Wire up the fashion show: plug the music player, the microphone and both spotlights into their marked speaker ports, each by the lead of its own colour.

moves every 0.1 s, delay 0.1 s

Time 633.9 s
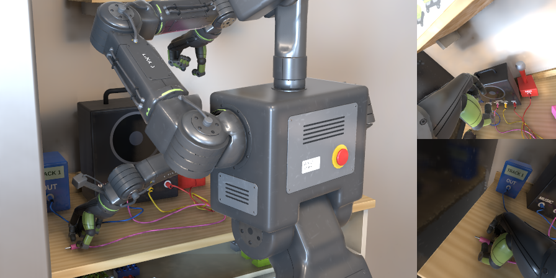C515 R419660597467592479446500584012t517527607i517567608m506543574r490540566l479539559e511602629 L485565651494597524576519438013t517473606i517433608m506456574r490460566l478461560e453529570

R501504500
R501502499
R501502499
hold
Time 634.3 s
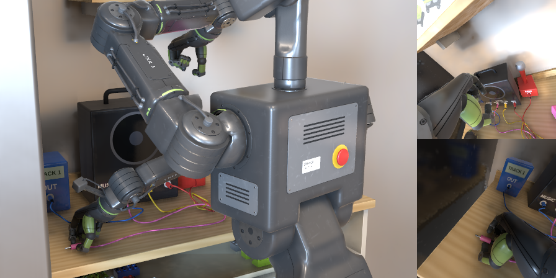C515 R419662597467592479446500584012t517528606i517567608m506543574r490540566l479539559e511603629 L485565651494597524576520438013t517473606i517433608m506456574r490460566l478461560e453529570

hold
Rt500504500i500495500
hold
Ri500495500
Ri501495500
Rt500502501
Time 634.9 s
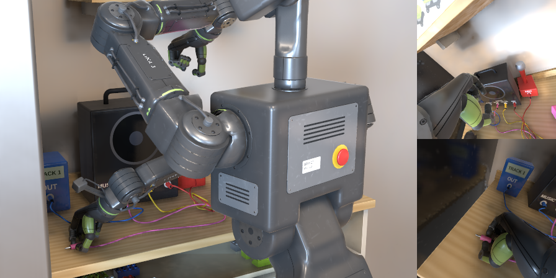C515 R419662597467592479446500584007t518531606i518562607m506543574r490540566l479539559e511603628 L485565651494597524576520438013t517473606i517433608m506456574r490460566l478461560e453529570

Rt500498501i501495501
Rt500497501i500496501
Ri500495500
Ri500495500
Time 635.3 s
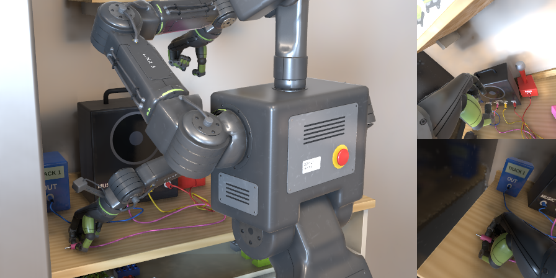C515 R419662597467592479446500584004t518531606i519557608m506543574r490540566l479539559e511603628 L485565651494597524576520438013t517473606i517433608m506456574r490460566l478461560e453529570

Rt499500500i500499500
Rt500506498i501496497m500500499r500500499l500500499
R502502499t501511495i502492494m500500497r500500497l500500497
Rt501514494i502488492
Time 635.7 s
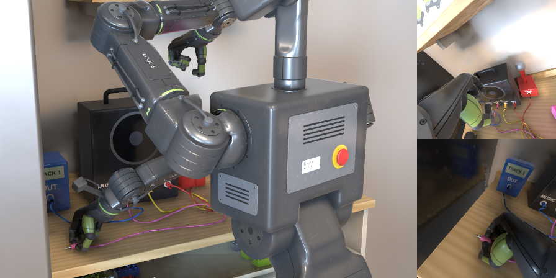C515 R419662597467592479446500584003t518531606i519554608m506543574r490540566l479539559e511603628 L485565651494597524576520438013t517473606i517433608m506456574r490460566l478461560e453529570

Rt501511495m500500497r500500497l501501497
Rt501512494i502486492m500500497r500500497
Rm500500497l501501498
Rm500500497r500500497l500500498
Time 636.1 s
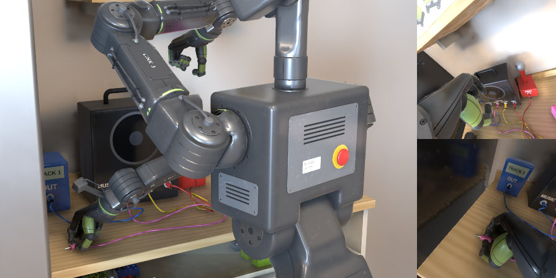C515 R419662597467592479446500584000t518534606i520555608m506544570r490540562l479540556e511603628 L485564651494597524576520438013t517473606i517433608m506456574r490460566l478461560e453529570

hold
Rm500500497r500501497l500500498
hold
Rm500500497r500501498l500501498
hold
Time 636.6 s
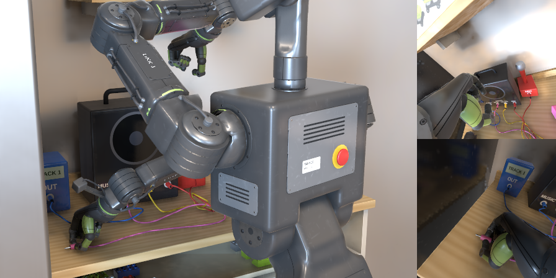C515 R419662597467592479446500584000t518534606i519554608m507544565r490541558l478541552e511603628 L485565651494597524576520438013t517473606i517433608m506456574r490460566l478461560e453529570

hold
Rt502519488i505480486m500501500r500502499
Rt503525482i506475479
R502501500t503526481m500501500
R502500500t503527481i507473478m500501499
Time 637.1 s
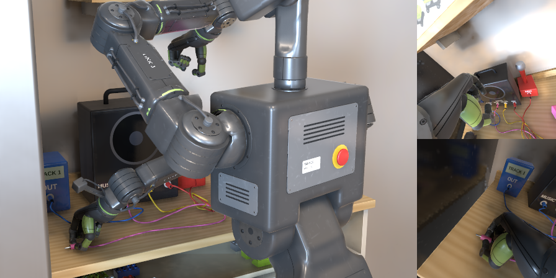C515 R419662597467592479446500584000t518534606i519554608m507544564r490543556l478541551e511603628 L485565651494597524576520438013t517473606i517433608m506456574r490460566l478461560e453529570

R501498501i507473477
R501495501
R502490500t503525482i507473478
R502487499t502521486i506476482m500500499r499501499l500501499
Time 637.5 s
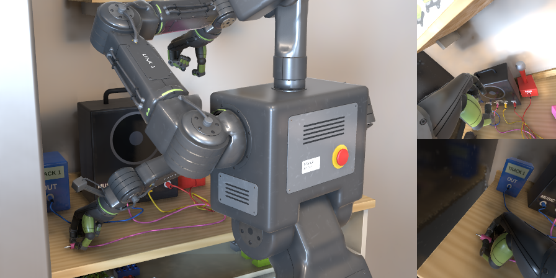C515 R419661597467592479447500584000t518535606i519555608m507545563r490543556l478541551e511603629 L485565651494597524576519438013t517473606i517433608m506456574r490460566l478461560e453529570

R501491500t502517489i505479485m500501498r499501498l500501498
R501496500t501513492i504483489
Rt500512493i503484490
Rm500499501l500500501
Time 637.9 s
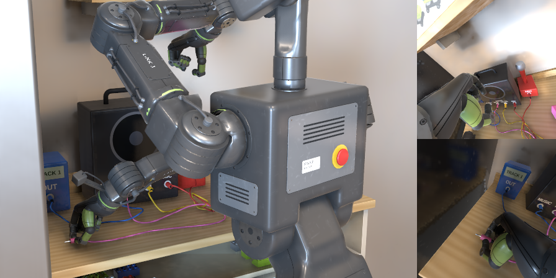C515 R419658597467592479447500584000t518535606i519555609m507546561r490544555l478542550e511601630 L485565651494597524576520438013t517473606i517433608m506456574r490460566l478461560e453529570

Rr500500501
R502494500498501500500
R504485502496504500500
R509476506493507501500
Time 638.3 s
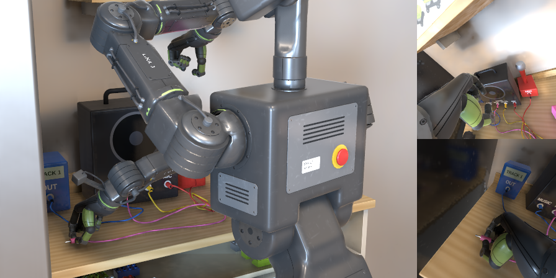C515 R419657597467592478447501585001t518534607i519554609m507545562r490544555l477542550e511601630 L485565651494597524576520438013t517473606i517433608m506456574r490460566l478461560e453529570

R515470511491510501500
R520470515489511500500t502515491i503484488m500500501
R524471517488512501500t502518489i503481486l501499500
R522476516488513501500t503520487i505479484e515489523
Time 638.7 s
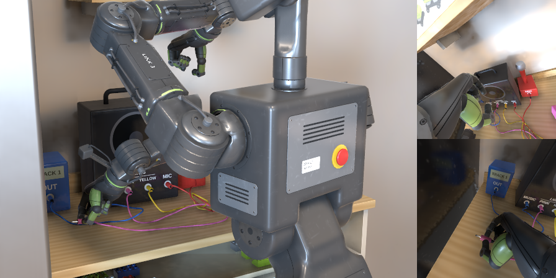C515 R424646601463588471459512590000t518534607i519554609m507545562r490544555l477542550e515598638 L485565651494597524576520438013t517473606i517433608m506456574r490460566l478461560e453529570

R516483511488513501500t503523485i505477481e510489516
R512488507488513500500t503525482i506475478e508490512
R512489506488513500500t503522485i506478482m500500499e509494511
R512487506490511501500t502518489i504481486m500501498r500501499l500501499e509496510
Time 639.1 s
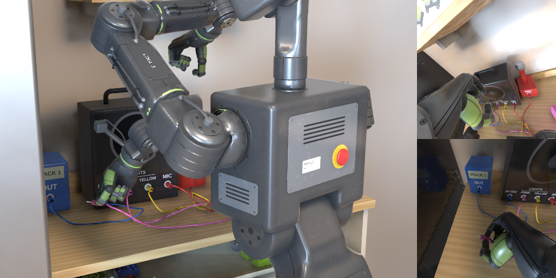C515 R431638607455582464477529593000t518534606i519554609m507545563r490544555l478542550e520594646 L485565651494597524576519438013t517473606i517433608m506456574r490460566l478461560e453529570

R512488506492508501500t501513492i503485489
R509491505495505500500i503485490m499500500
Rm500499501r500499500l501500501
hold
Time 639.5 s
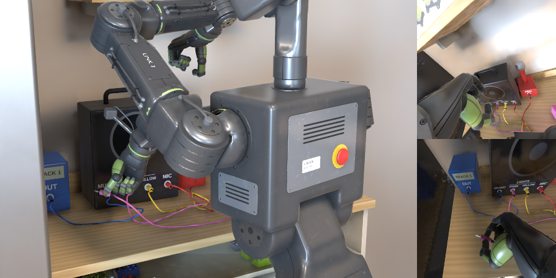C515 R436633609449576460489540591001t518534607i519554609m506546561r490544555l477543550e524592650 L485565651494597524576520438013t517473606i517433608m506456574r490460566l478461560e453529570

hold
hold
R501499499
R501499499
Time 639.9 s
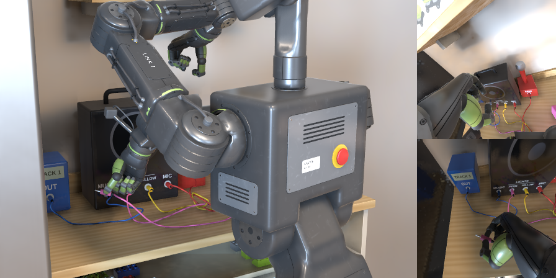C515 R436633609449577460489540591000t518534607i519554609m507545562r490543555l478542550e524592650 L485565651494597524576520438013t517473606i517433608m506456574r490460566l478461560e453529570

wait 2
B498497497
B494487490
B487473479
R506497501 B481461469
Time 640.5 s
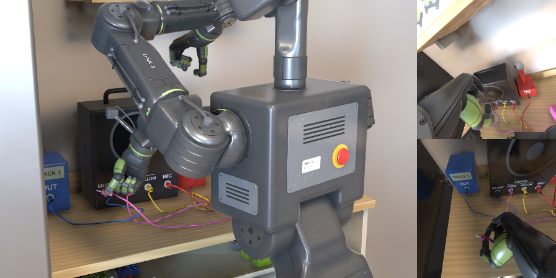C515 R437633611449577461491540591000t518534607i519554609m507545562r490543555l478542550e527592651 L487565652495597524575519437013t517473606i517433608m506456574r490460566l478461560e456529572

B476453462
B474449459
B474450460
B477456464
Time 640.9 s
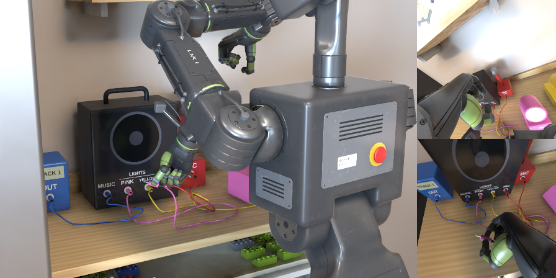C515 R463633625445576466499540591000t518534607i519554609m507545562r490543555l478542550e560592657 L517565662497597524569519430013t517473606i517433608m506456574r490460566l478461560e481529586

B483466471
B489478481
B496491492
hold
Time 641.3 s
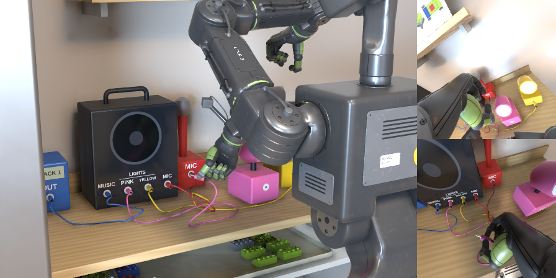C515 R492632638442576471508540591000t518534607i519554609m507545562r490543555l478542550e585592658 L550564669499597524562520424013t517473606i517433608m506456574r490460566l478461560e500529595

hold
hold
hold
hold
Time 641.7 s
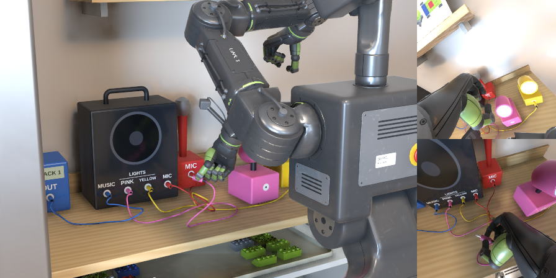C515 R490633638443577472509540591000t518534607i519554609m507545562r490543555l478542550e586592659 L547565669500597524562519424013t517473606i517433608m506456574r490460566l478461560e500529596

hold
hold
Rt502513492i503485489m500500501r500500501
hold
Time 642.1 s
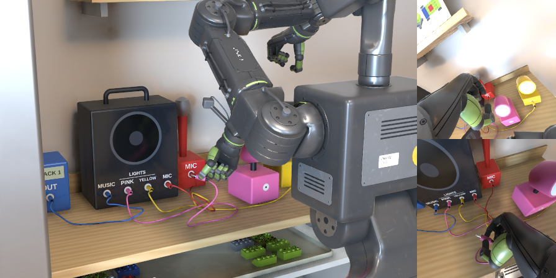C515 R492633638442576472509540591000t518534607i519554609m507545562r490543555l478542550e586592659 L549564669499597524561520424013t517473606i517433608m506456574r490460566l478461560e501529596

hold
hold
R509498500495505503500 L498505502499507501500t499508501i499493500
R517500501491510505500 L494512506498514501500t498511502i499489500
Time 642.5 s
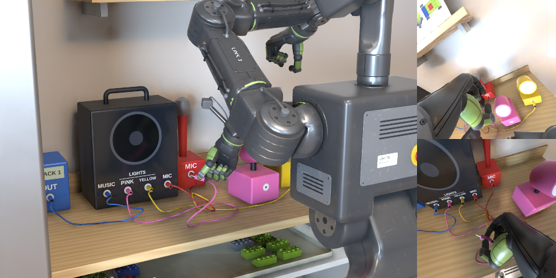C515 R491633638442577472509540591000t518534606i519554609m507545563r490543556l478542551e586592659 L549565669499597524561519424013t517473606i517433608m506456574r490460566l478461560e501529596

R525510504489512505500 L492516509497517501500t498509501i499491500
R532519506488512505500 L492516509497518502500t499504500
R540522510488512505500 L493516508498518502500
R545519513488512504500 L493516507498518501500t501500499
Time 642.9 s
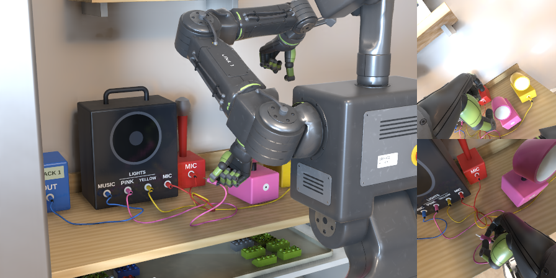C515 R501637640432567471520555581000t518534606i519554609m507545563r490543556l478542551e598600662 L545571672503598520541517411029t515483607i516423608m506456574r490460566l478461560e492536596

R546510515487513503500 L493517507497518501500
R545500517487513502500 L492518507497517502500
R546497516487513502500t502514492i504484488 L491518508498517502500e486518499
R547499512488514501500t502517490i505481486 L490519509498518501500e487519499
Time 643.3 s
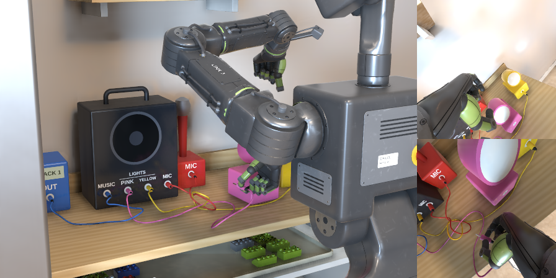C515 R518642646424559473530568566000t518534606i519554609m507545563r490543556l478542551e620606665 L543578675505599516519515403029t516483607i516423608m506456574r490460566l478461560e485544595

R546506507489513501500t501514492i504484488r500500499 L490520509497518501500e489521500
R542514503490511502500t502517490i505481486 L489521509497517501500e492522502
R535517503491510503500m500500499 L489521510497518501500
R526516505491510503500t501513493i503485490 L488521511498518502500
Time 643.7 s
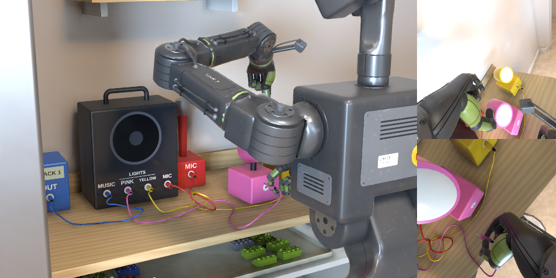C515 R540644652417552479540580544000t518534606i519554609m507545563r490543556l478542551e643607663 L538588680506599510489510401029t516483607i516423608m506456574r490460566l478461560e480553595

R514512509492509502500 L487520512498518502500
R503507512494507502500 L486519512497518502500
R498503508497504501500m500500501 L487518512498518501500
L490518510498518501500
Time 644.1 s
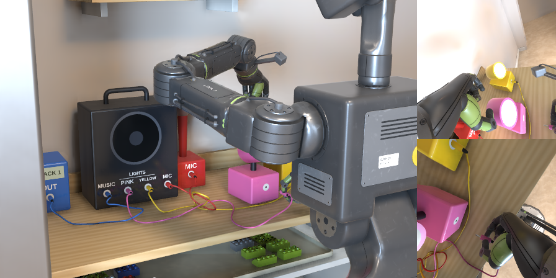C515 R547650656413547485542586529000t518534607i519554609m507545562r490543555l478542551e653609659 L532598686506600503463505407029t516483607i516423608m506456574r490460566l478461560e480562598

L492518508498518502500
R500498498500500500500 L493517507498518502500
L494517505498517502500
L496517503498517502500
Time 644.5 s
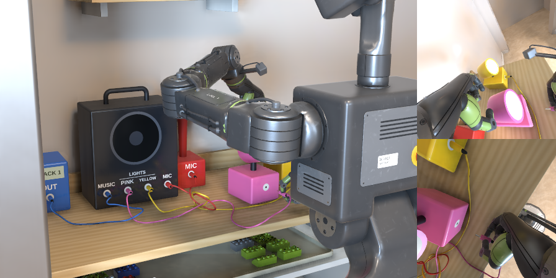C515 R547650657413547485542587527000t518534607i519554609m507545563r490543555l478542551e653609659 L528606690504600499439502421029t516483607i516423608m506456574r490460566l478461560e485570603

L497516502498515501500
L498515500498512501500
L499514499
L500513498
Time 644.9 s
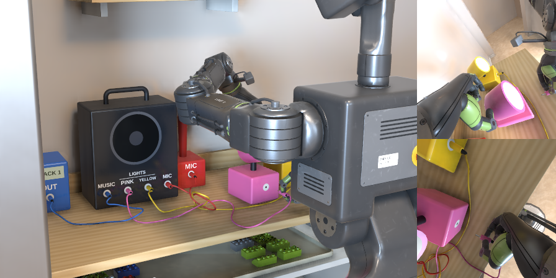C515 R547650657413547486542587527000t518534607i519554609m507545563r490543555l478542551e653609659 L527614692502600494423498436029t516483607i516423608m506456574r490460566l478461560e492575608

L499510498
L499508498e500502499
L500511498
L501513499t500501500
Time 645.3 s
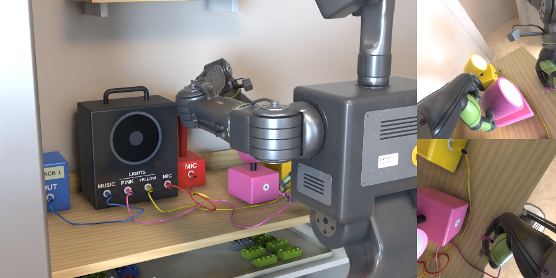C515 R547650657413547485542587528000t518534607i519554609m507545563r490543555l478542551e652609659 L526618691501600495422497437029t516483606i516423608m506456574r490460566l478461560e492576608

L502514499
L502514499
L502514498t501499500
Lt501495500i501506500m500500499r500500499l501500499
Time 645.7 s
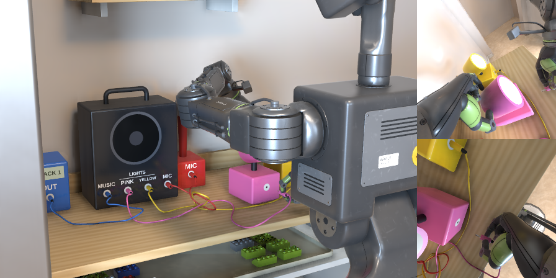C515 R547650657413547486542586528000t518534607i519554609m507545563r490543555l478542551e652609659 L526619692502600495423498437032t515485607i516420607m506456574r490460566l478461560e492577608

Lm500500497r500500497l501500497
Lt501495499
Lm500500497r500500497l500500497
Lm500500498r500499498l500499498
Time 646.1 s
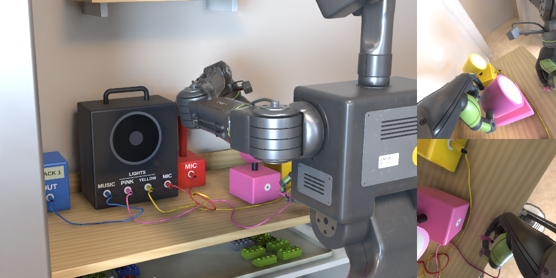C515 R547650657413547486542587528000t518534607i519554609m507545563r490543555l478542551e652609659 L526619691502600495422498437032t516485607i516419607m506456571r490460563l479461557e492577608

hold
hold
hold
hold
R498500507499500500500
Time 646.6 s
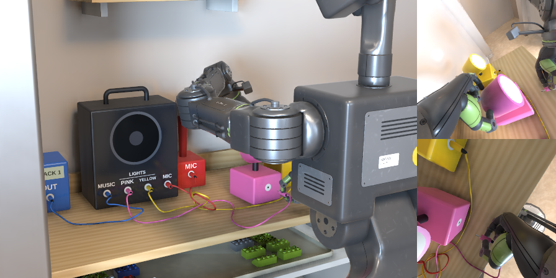C515 R547650657413547486542586528000t518534607i519554609m507545563r490543555l478542551e652609659 L526619691502600495422498437032t517485607i516419607m506456570r490459561l479460556e492577608

R495501514499499499500
R493502516499499499500
R493502516498499499500 Lm500500499r500500499l500500499
R493501516498499499500
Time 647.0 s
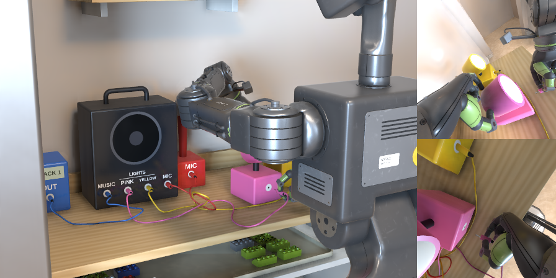C515 R545651661413548484543586527000t518534607i519554609m507545563r490543555l478542551e650608660 L527619691502600495422498437032t517485607i516419607m506456569r490459561l479460556e492577608

R493501515499499499500 Lm500500499
R495501510 Lm500500499
R497499506
R497499504
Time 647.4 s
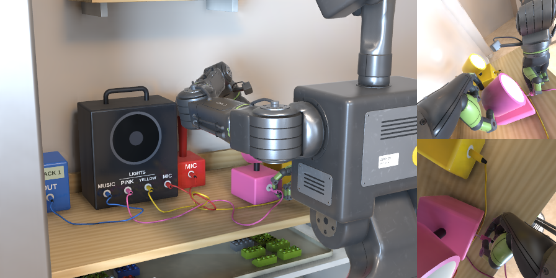C515 R542652668414548482543586525000t518534607i519554609m507545563r490543555l478542551e647608661 L527619692502600495422499437032t517484607i516419607m506456568r490459561l478460555e492577608

R497499504 L500510498
R497499504t502516491i504482487
R497499504t502519489i504480484
Rt503521487i505478482 Lr500499499
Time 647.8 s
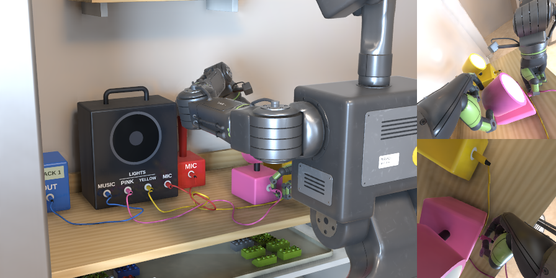C515 R542652669414548482543586525000t518534607i519554609m507545563r490543555l478542551e646608662 L527620692502600495422499437032t516484607i516418607m506456568r490459561l478460555e492578608

R498499502t504524484i506476479
Rt505526481i507474476
Rt505527480i507473475 Lm500500499
L500510497499501501500
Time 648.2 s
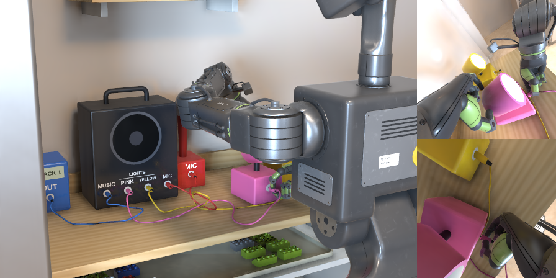C515 R541652669414548482543587525000t517534606i519554609m507545563r490543555l478542551e646608662 L526620692502600495423499437032t515484607i516418607m506456568r490458560l478460555e492577608

hold
R499499502 L501510497
R499499502499501499500 Ll501500499
R497499504497502498500 L502510496
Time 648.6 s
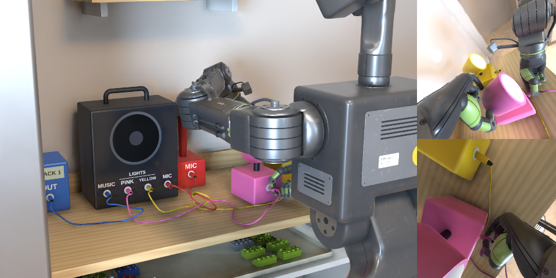C515 R541651670414548482543587525000t518535606i519554609m507545563r490543555l478542551e645608662 L526620692502600495422499437032t516484607i515418607m506456567r490458560l478460555e493578608

R496498507496503498500 L502510495m500500499r500500499
R495498508496503497500 L503510494l500499499
R495498510496503497500 L503510493
R495497510496504497500 L504510493i501509499
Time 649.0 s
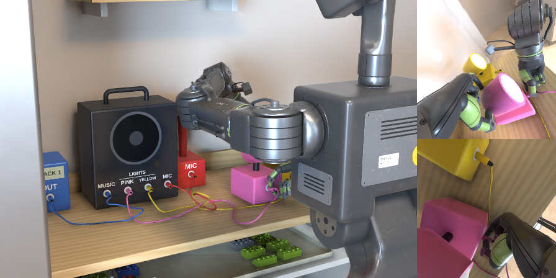C515 R540651671415550482547586519000t517535606i519555609m507545563r490543555l478542551e643608663 L526620692502600496423499437032t514483607i515417607m506456566r490458559l479460554e492578608

R495497510496504498500 L504510492r500499499
R495497509498503499500t506527479 Lm500499499
R496497507500501500500 Ll500500499
R498498504503499501500 L504510495
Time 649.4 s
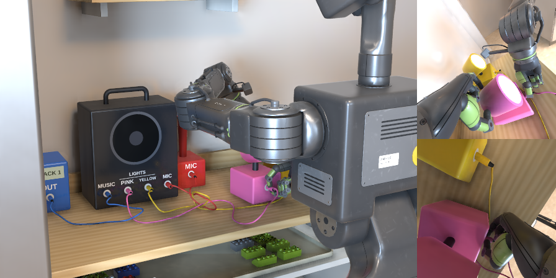C515 R539651672416552482550585512000t515536606i519555609m507545563r490543555l478542551e640607664 L526619692502600496423499437032t511483606i515415607m506456566r490458558l479459553e491578608

R501499501506497503500 L503511496
R502499498506496504500 L503511496
R502500497505496504500 L503510496
R501500497504497502500
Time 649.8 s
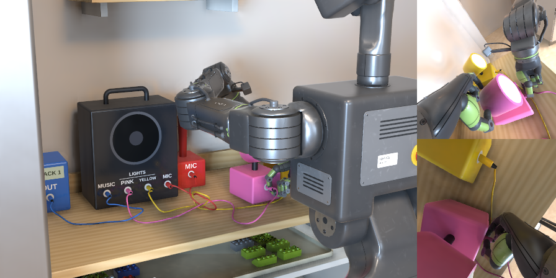C515 R539651673415550482547586519000t516536606i519555609m507545563r490543555l478542551e642607663 L526619692502600496422499437033t512483606i515415607m506455565r490457558l478459552e492577608

Rt504524482i506474479m500500499 L502510496
Rt503520486i505477483m500501498r499501499l500500499
R500499499t503516489i504481487 Ll500500501
Rt503518488i505479486 Lm500501501
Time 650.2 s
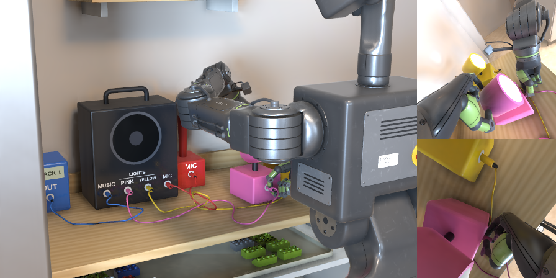C515 R539651672415549482545586524000t516536606i519555609m507545562r490543555l478542550e643608663 L526619692502600495422498437033t513484607i515416607m506455565r490457558l478459552e492577608

Rt503520486i505478483m500500501 Lr500501501
Rt504522485i506477482r500500501l500500501
R500499502t502511494i503488493r500500501 L502509498t501498500i501504500
Rt500499500i500499500m500500499r500500499l501500500 L503506498t499500500i500500501m500499499r500499499
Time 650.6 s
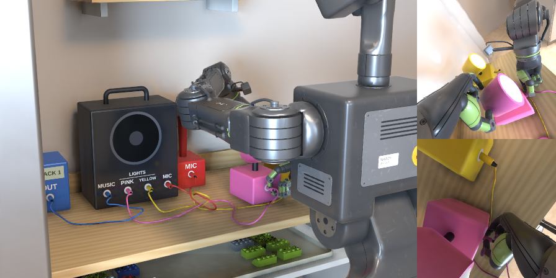C515 R539651671415549482545586524000t516535606i519555609m507546562r489544555l477542550e643608663 L526619691502600495422498438033t514484607i515417607m506456566r490458559l478459553e493577608

Rt500498500i500502500r500500499l500500499 L503503499t499502502i499498503
R500499501t500496500i499504500 L503500498
R503497499t501490499i499512498m500499504r500498502l500499501 L502495498t501501501
R509495498t501490500m500497507r500498506l501498505 L501490497i500501500
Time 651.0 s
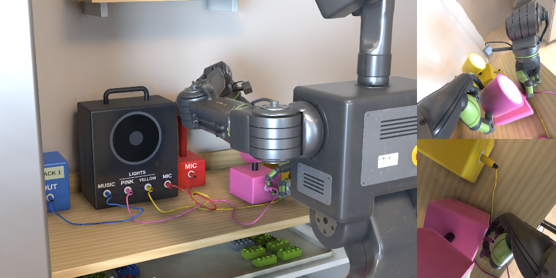C515 R539651672415549482545586524005t516532606i518559609m507546561r490543555l477542550e643608663 L526619692501600494422497438036t512486608i515415609m506455565r490457558l478459553e493577608

R513493497t501496500i499507499m500500507r500499504l502498506 L501486497t501500500m500501502r500501501l500500501
R514492497t501502500i500501500m500500506r500499506l501499503 L500484497t501500501i500503500m500501505r500500503l501502503
R513489498499499501500m500500506r500500504l501498503 L499481498i500503500m500500506r500502506l501501504
R511484499498497501500t500502500i500499500l501498503 L499479498501499499500t501500500i500503500m500500506l500500503
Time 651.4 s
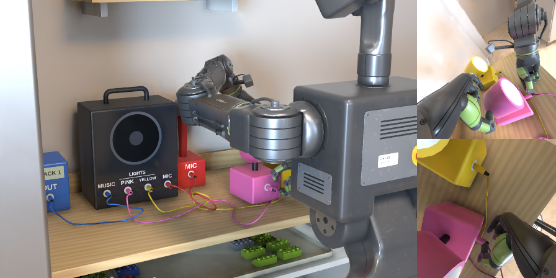C515 R545648672415549482545586523015t517526606i517567608m507544570r490541561l478540555e648606662 L527614692501600494422497438034t514486609i515417609m506456569r490458560l478460555e493575608

R507476497497495502500m500500503r500500502 L499477496501498498500t501500500i500502500l500500502
R504468495496493503500r500500502l500500502 L497472492502496497500r500500502l500500502e489487495
R507465492494494503500 L497470491502496497500i500501500m500500501e488485492
R513467490493497501500r500500501 L498473491502497497500
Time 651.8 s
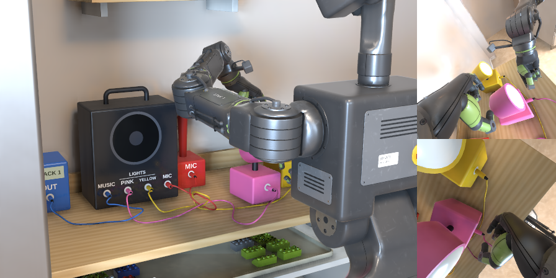C515 R548637671415545473540589522013t517527606i517567608m507544574r490541564l479538558e652602662 L526603690504600497425501434033t515486609i515419609m506456573r491460565l478460558e490570607

R519475489493499500500r500499501l501501501 L499478492501497498500r500500501l500501501
R521481489493500500500 L499482494501498498500
R517486488493500501500r500499501 L500489496
R510488489494500501500 Ll501500500
